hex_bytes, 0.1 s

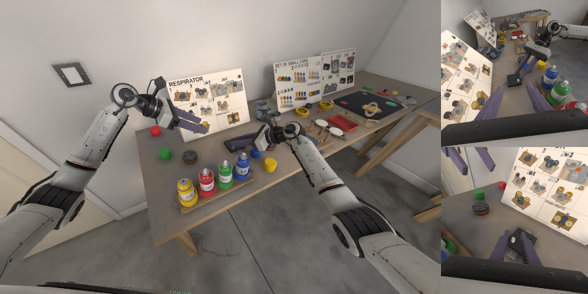R 73 467 506, -69 57 44, 54 0 84, 32. L -78 346 468, 72 61 32, 41 0 -91, 63. Base. Head 6 45. Camera 533, 0 71 71, 100 0 0

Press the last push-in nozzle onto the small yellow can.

800800800800800800C0C800800800800800800820800800800800800
